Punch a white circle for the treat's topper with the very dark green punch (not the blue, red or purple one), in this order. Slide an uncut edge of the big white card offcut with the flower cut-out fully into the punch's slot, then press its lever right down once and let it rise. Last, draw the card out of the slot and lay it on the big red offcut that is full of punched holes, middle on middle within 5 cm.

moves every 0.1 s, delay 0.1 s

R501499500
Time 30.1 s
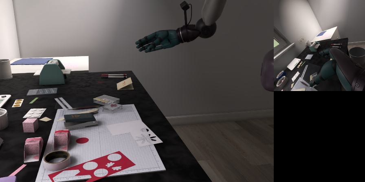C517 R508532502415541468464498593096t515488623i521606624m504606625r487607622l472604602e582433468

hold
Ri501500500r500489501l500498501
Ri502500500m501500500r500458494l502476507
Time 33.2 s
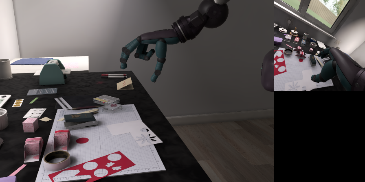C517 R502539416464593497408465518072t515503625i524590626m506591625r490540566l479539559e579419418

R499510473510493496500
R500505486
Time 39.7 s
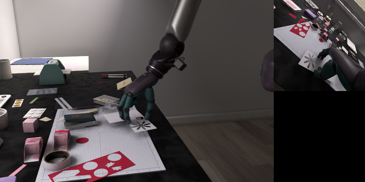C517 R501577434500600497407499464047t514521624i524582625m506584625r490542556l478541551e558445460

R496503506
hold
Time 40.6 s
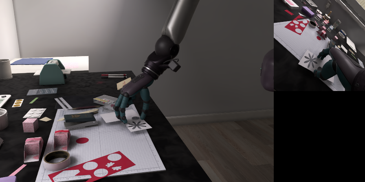C517 R499578436500600497407499464047t514521624i524582625m506584625r490543556l478542551e558446462

hold
R497503498499500502500
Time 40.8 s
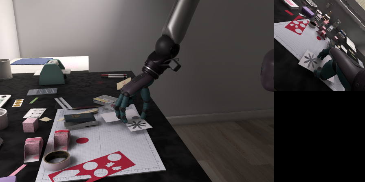C517 R499578436500600497407499464047t514521624i524582625m506584625r490543556l478542551e558446462

R493505496498499504500
R491506495498499504500
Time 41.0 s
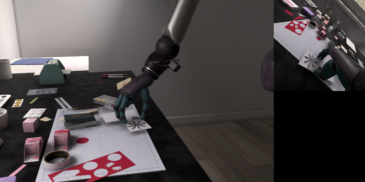C517 R498579435498600496407497464047t514521624i524582625m506584625r490543556l478542551e557448462

R491504496
R492502496499500502500
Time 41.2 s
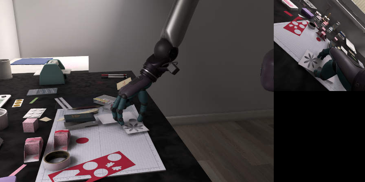C517 R496580434496600495407495463047t514521624i524582625m506584625r490543556l478542551e556449462

R493501497
R495500497500500500500
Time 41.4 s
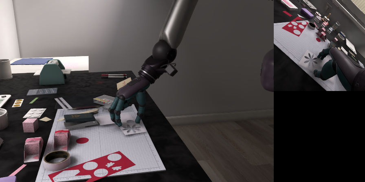C517 R494580434495600494407494463047t514521624i524582625m506584625r490543556l478542551e555450461

R496500498
R497500498501500499500
